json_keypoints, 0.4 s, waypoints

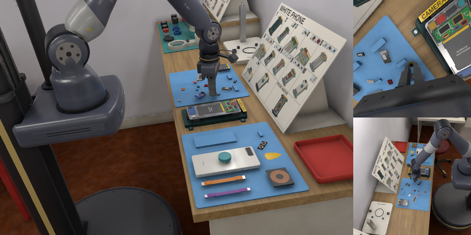R 483 117 29, 1 1 -100, -34 -94 -1, 11. Base. Camera 316 -914 593, 2 85 -53, 99 -10 -12
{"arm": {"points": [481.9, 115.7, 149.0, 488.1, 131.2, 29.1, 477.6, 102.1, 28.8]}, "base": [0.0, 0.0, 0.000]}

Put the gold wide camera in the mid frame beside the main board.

{"arm": {"points": [499.7, 88.6, 187.8, 510.6, 98.7, 67.9, 491.0, 78.8, 67.7]}, "base": [0.0, -0.1, 0.000]}
